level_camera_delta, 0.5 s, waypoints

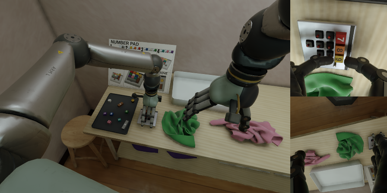R 192 323 212, 0 100 0, -93 0 35, 126, tips 0 -75 145, 23 74 147, 0 74 147, -23 74 147. L 27 621 451, -1 100 -5, 21 6 98, 17, tips 0 19 128, 23 -92 137, 0 -16 130, -23 -92 137. Base. Camera 1453, 0 74 68, 100 0 0

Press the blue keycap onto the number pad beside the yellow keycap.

R500500500500500500500 L493487500500506500502t500500500i500490492m500499500r500491493
